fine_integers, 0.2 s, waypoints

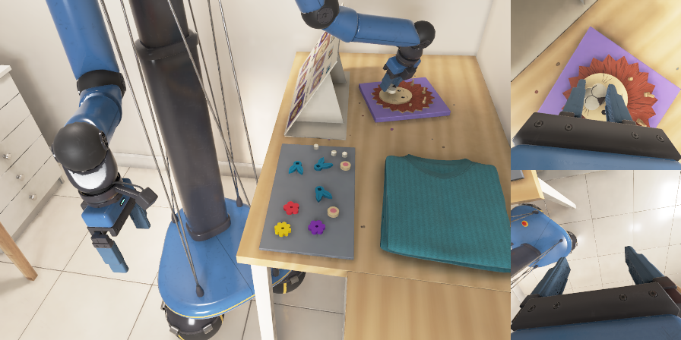R 430 -302 203, 9 4 -99, 76 -64 5, 94. L 138 637 65, -40 3 -91, 8 100 0, 35. Base. Camera 977 -297 794, -67 33 -67, 50 86 -8
42996,-30164,20345,28374,13251,1570,9400,13775,63743,6526,-1027,-27228,-270,3546,0,0,0

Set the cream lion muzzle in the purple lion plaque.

43033,-30147,20334,28373,13251,1567,9400,13787,63748,6198,-1023,-27221,-288,0,2,4,-4
